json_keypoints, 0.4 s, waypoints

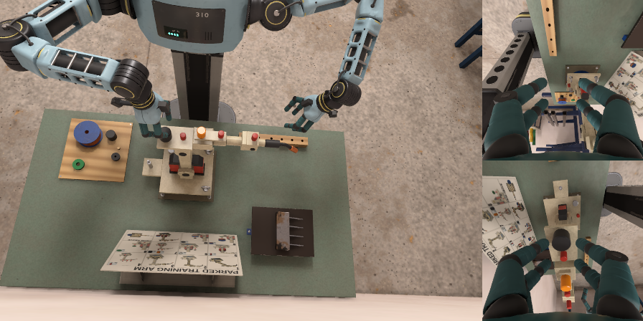R 401 -57 451, 2 18 -98, -100 8 -1, 38, tips 18 -27 131, 19 27 131, -19 26 131, -19 -26 131. L 276 353 320, 0 -50 -86, 100 0 0, 44, tips 18 31 131, 19 -30 131, -19 -31 131, -19 30 131. Base. Camera 797 96 1325, -33 9 -94, -5 99 11
{"right": {"points": [398.8, -78.7, 569.3, 430.1, -59.1, 451.5, 372.8, -54.7, 451.0], "thumb": [18.3, -26.9, 131.1], "index": [18.6, 26.8, 131.1], "middle": [-18.6, 26.2, 131.3], "ring": [-18.6, -26.5, 131.1]}, "left": {"points": [275.7, 413.6, 423.5, 307.9, 353.0, 320.0, 243.5, 353.2, 319.9], "thumb": [18.4, 30.6, 130.8], "index": [18.6, -30.0, 130.8], "middle": [-18.6, -30.5, 130.5], "ring": [-18.6, 30.1, 130.6]}, "base": [0.0, 0.0, 0.000]}

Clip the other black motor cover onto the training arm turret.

{"right": {"points": [366.3, -148.2, 554.7, 395.6, -126.8, 437.0, 340.1, -123.7, 436.9], "thumb": [18.4, -26.4, 131.0], "index": [18.6, 25.7, 130.9], "middle": [-18.6, 26.1, 131.4]}, "left": {"points": [275.7, 413.3, 423.6, 308.0, 352.8, 320.0, 243.3, 353.1, 319.9], "thumb": [18.4, 30.4, 130.7], "index": [18.6, -30.4, 130.8], "middle": [-18.6, -30.8, 130.6], "ring": [-18.6, 30.4, 130.6]}}
